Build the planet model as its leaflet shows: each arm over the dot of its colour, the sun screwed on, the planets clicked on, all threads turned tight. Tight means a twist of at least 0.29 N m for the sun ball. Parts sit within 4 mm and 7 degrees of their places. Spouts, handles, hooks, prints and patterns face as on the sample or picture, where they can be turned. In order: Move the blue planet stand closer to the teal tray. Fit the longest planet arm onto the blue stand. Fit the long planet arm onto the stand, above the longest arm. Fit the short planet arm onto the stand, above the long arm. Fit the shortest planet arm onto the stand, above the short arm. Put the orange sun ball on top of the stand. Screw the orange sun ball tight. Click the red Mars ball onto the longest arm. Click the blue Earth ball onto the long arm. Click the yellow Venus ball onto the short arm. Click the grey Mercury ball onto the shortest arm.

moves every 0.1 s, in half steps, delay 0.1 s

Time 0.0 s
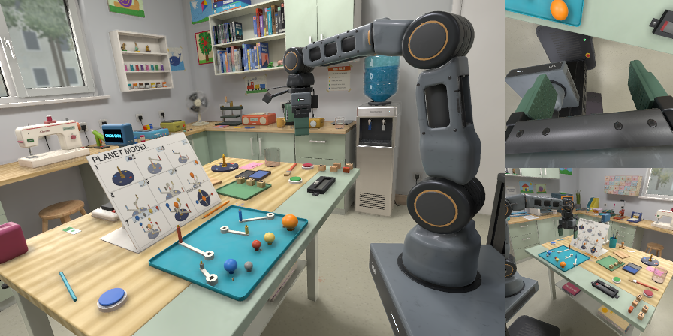C516 R535535463499600499514501599094e590486399

hold
R500496500
R500486500e500486500
R500472500e500470500
R500460500e500458500
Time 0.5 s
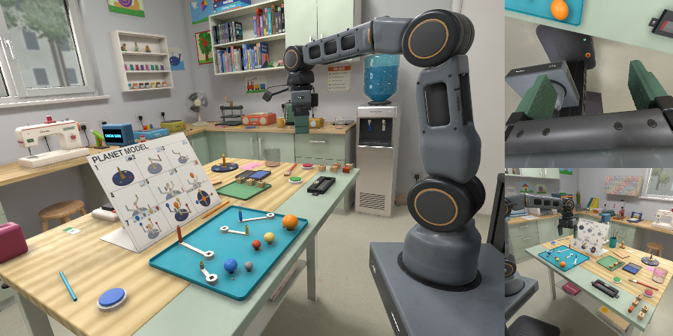C516 R535533463499600499514501599094e590485399

R500450500e500456500
R500446500e500456500
R500452500e500456500
R500454500e500456500
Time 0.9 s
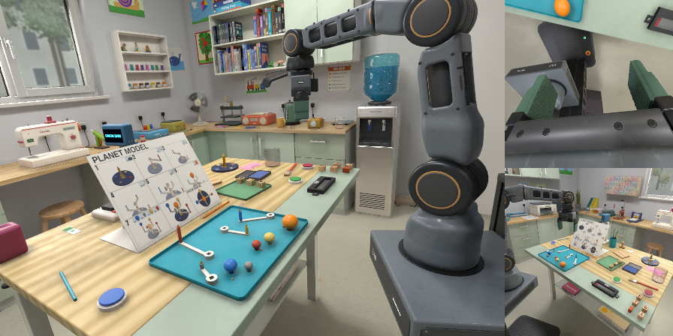C516 R535522463499600499514501599094e590474399

R500456500e500456500
R500456500e500456500
R500456500e500456500
R500458500e500456500
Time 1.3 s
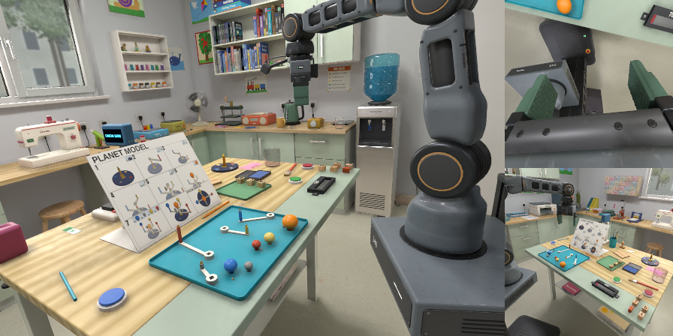C516 R535512463499600499514501599094e590465399

R500458500e500456500
R500458500e500456500
R500458500e500456500
R500464500e500456500
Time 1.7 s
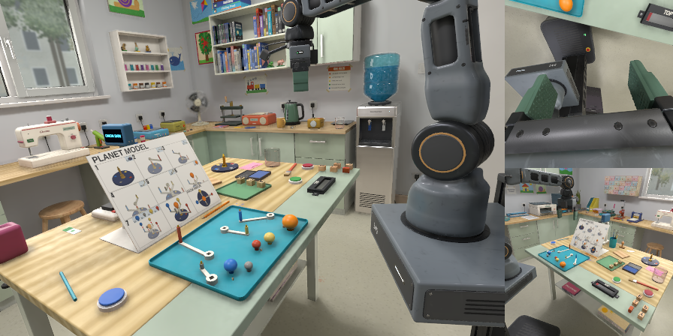C516 R535503463499600499514501599094e590455399

R500476500e500464500
hold
hold
hold
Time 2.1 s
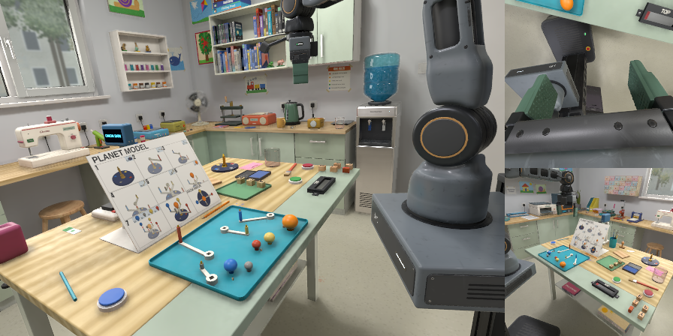C516 R535501463500600499514501599094e590451399

hold
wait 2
B500500497
B500500491
B500500484
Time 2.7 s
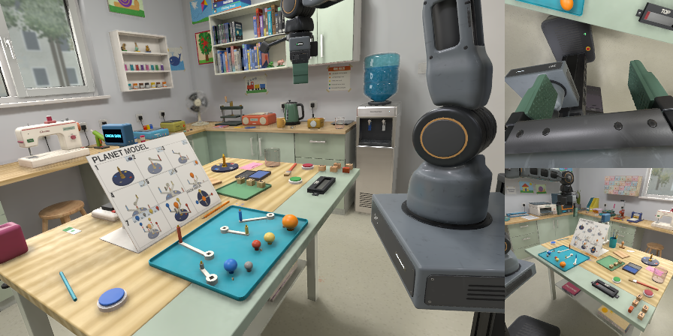C516 R536500463499600499515501599094e590451399

B500500477
B500500471
B500500465
B500500460
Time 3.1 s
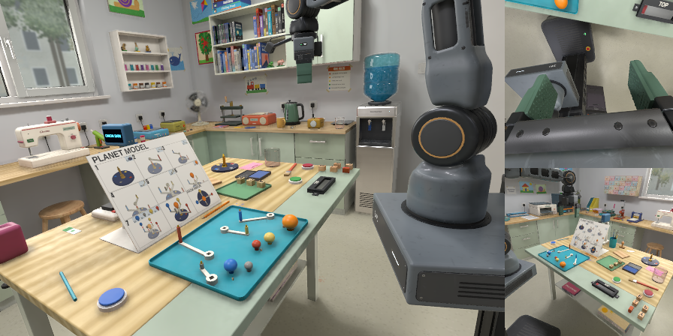C516 R540500468499600499520501598094e591451400

B500500455
R500500502 B500500450
B500500444
B500500439
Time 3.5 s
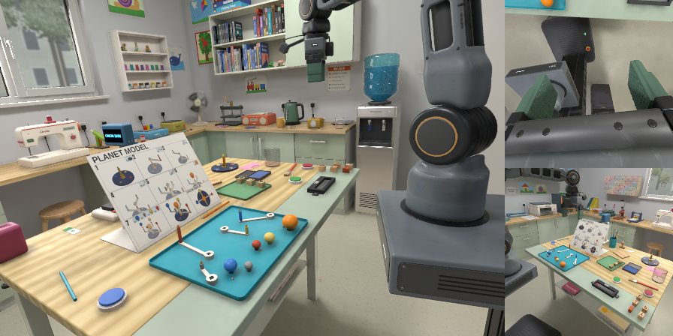C516 R551500476499600500533501594094e592451403

R502498500 B500500435
B500500431
B500500427
B500500424
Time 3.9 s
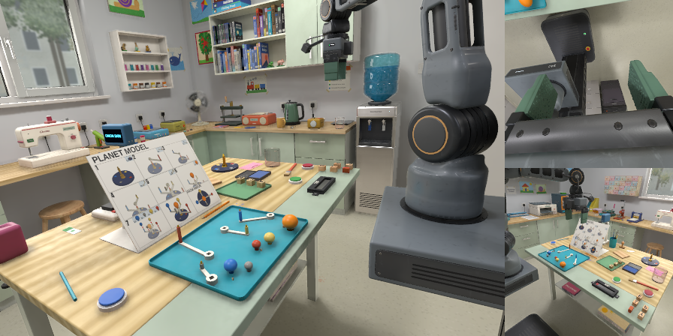C516 R568500486499600500550501587094e595451406

B500500421
B500500418
B500500415
B500500413
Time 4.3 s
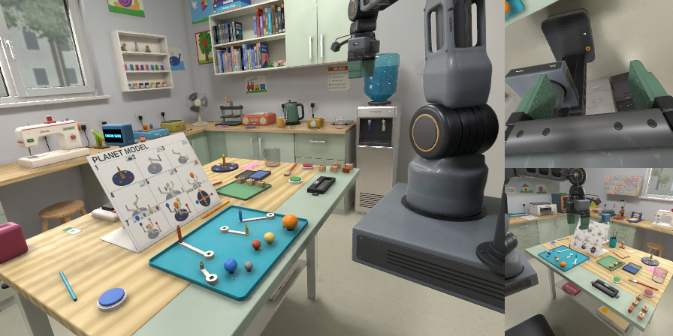C516 R595500494499600500570501571094e601451410

B500500412
B500500410
B500500409
B500500410
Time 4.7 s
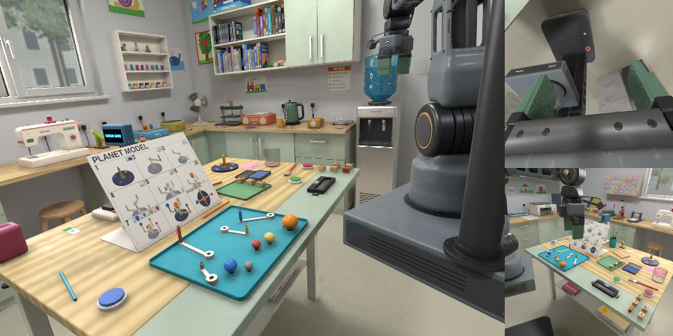C516 R622500495499600500586501551094e607451412

B500500411
B500500411
B500500412
B500500414
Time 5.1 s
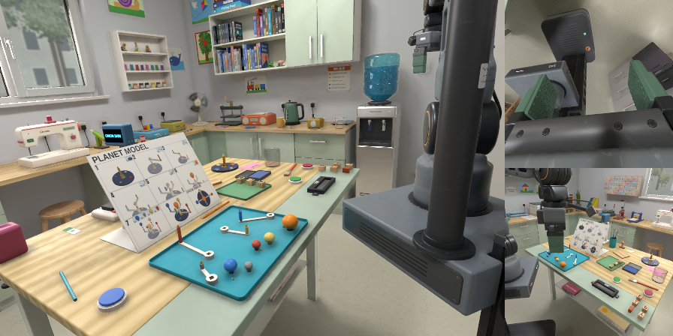C516 R649500489499600500596501527094e613451413

B500500417
B500500419
B500500422
B500500425
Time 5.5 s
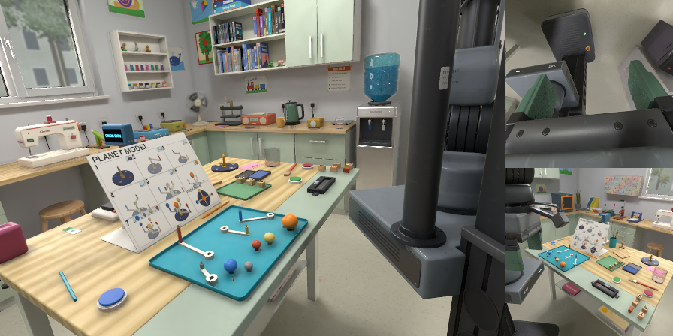C516 R672500477499600500600501504094e619451412

B500500429
B500500433
B500500438
B500500443
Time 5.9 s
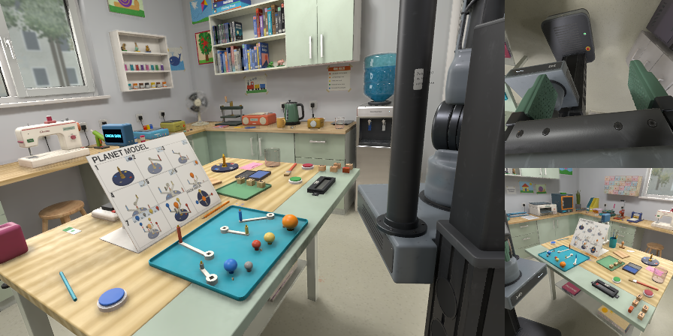C516 R689500463499600501599501483094e624451410

B500500448
B500500453
B500500458
B500500464
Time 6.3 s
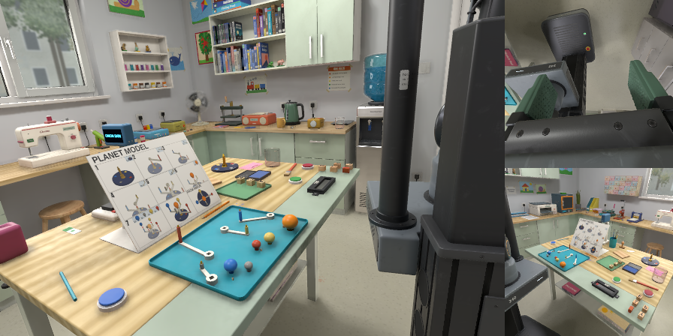C516 R698500452499600501596501470094e626451408

R500500502 B500500470
B500500476
B500500482
R498500502 B500500489
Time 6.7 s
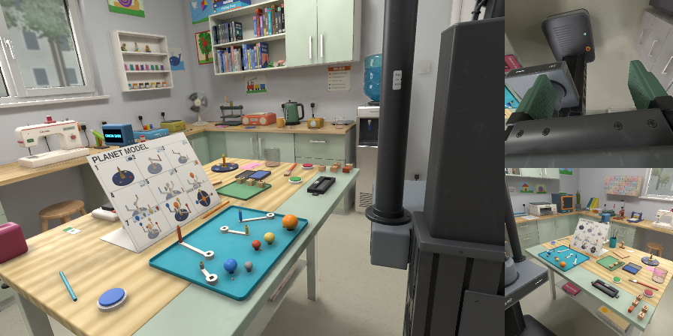C516 R704500443500600501592501461094e628451407

B500500495
B501500502
B504500509
B509500517
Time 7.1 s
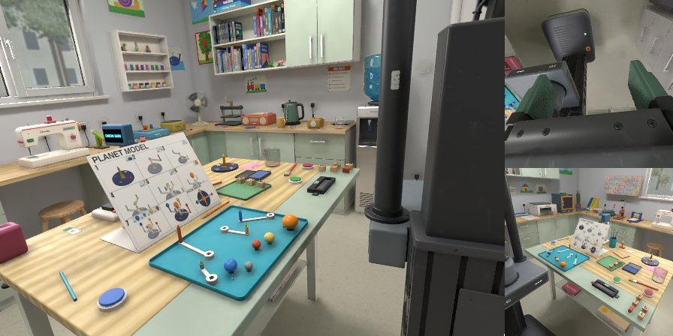C516 R704500443500600501592501460094e628451407

B513500525
B516501533
B519501541
B523501546
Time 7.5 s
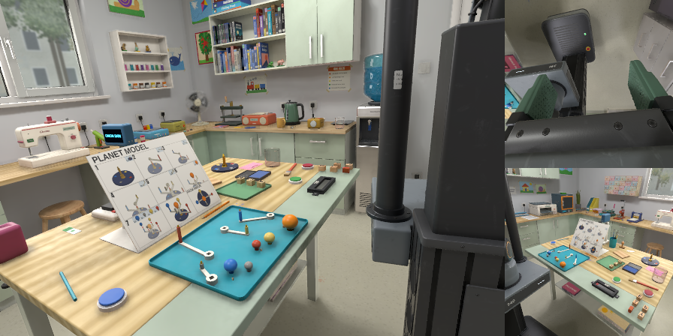C516 R702500455499600501595501467094e629451415

B527501551
B530502558
R498500502 B532502564
R498500502 B534502568
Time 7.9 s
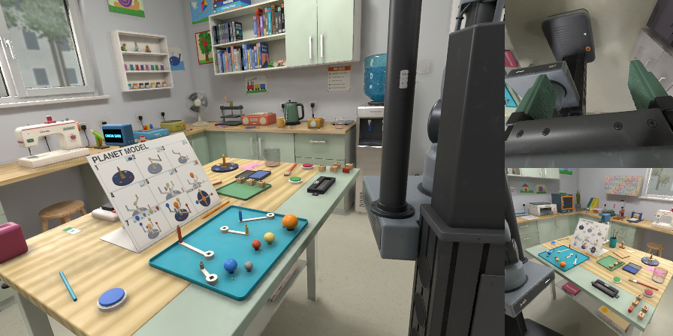C516 R696500476499600501598501480094e628451425

B537503571
B539503577
B541503580
B542503582
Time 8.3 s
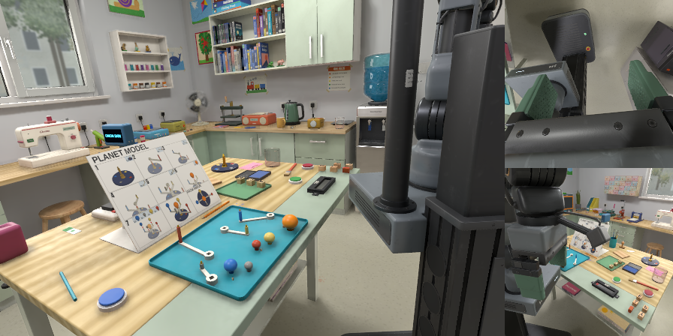C516 R680500506499600500600501501094e625451442

B543504585
B544504586
R498500500 B544504586
B544504585
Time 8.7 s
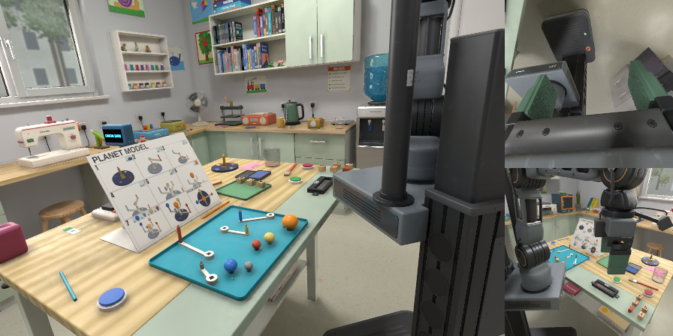C516 R650500540499600500596501529094e614451465

B544504585
B543504583
B542504581
B540504579
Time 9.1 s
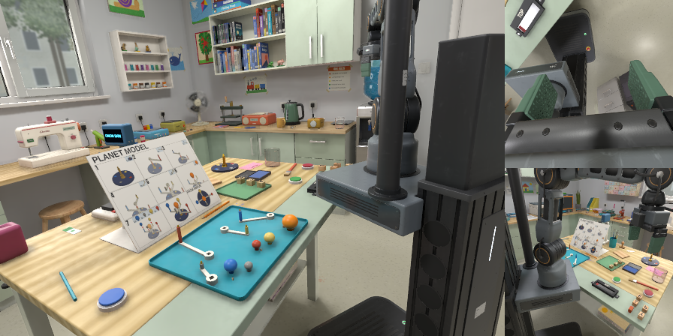C516 R616500562499600500586501552094e600451481

B539503575
B537503570
B534503567
B531503563
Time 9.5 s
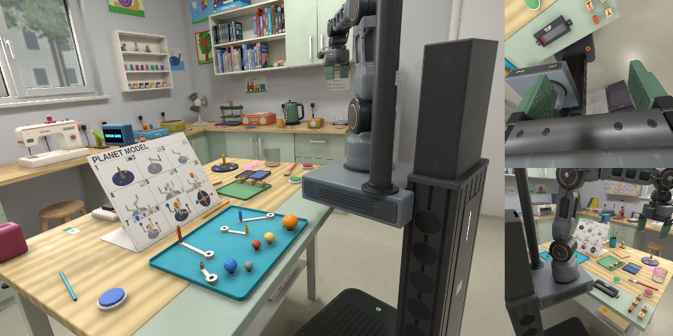C516 R583500574499600500572501569094e585451491

B529502556
B526502548
B523502543
B519502538
